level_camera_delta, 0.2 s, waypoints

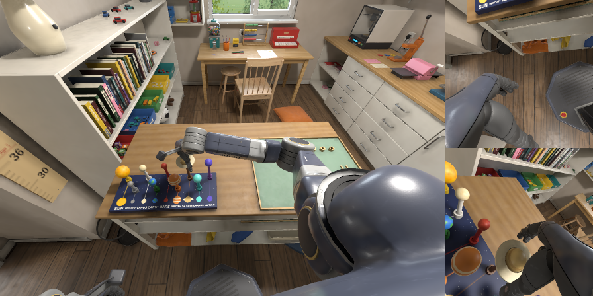R -156 555 431, -2 100 -1, -51 -1 86, 90, tips 15 -6 124, 24 99 125, 6 99 125, -9 41 64, -22 40 56. L -261 592 -36, 31 85 -43, 50 -53 -68, 96, tips 15 12 123, 21 -106 124, 4 -106 125, -13 -107 122, -28 -104 102. Base. Head -26 48. Camera 727, 0 74 67, 100 0 0

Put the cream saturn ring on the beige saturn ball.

R502489499500500500501t500500500i500500500m500500500r500500502l500500502 B500500500 E500500
